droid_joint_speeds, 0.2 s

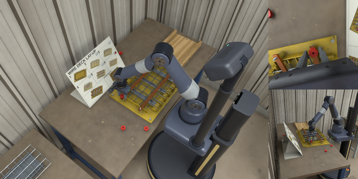R joints -19 45 87 0 48 -75, 499 149 916, -1 0 -100, 100 6 -1, 39. Torso joints 551. Base. Camera -95 801 2220, 35 -46 -81, -80 -61 0

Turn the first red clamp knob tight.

[0.01, -0.02, 0.03, 0.02, -0.04, -2.18, 0.65, 0.000, 0.000, 0.000, 0.00]
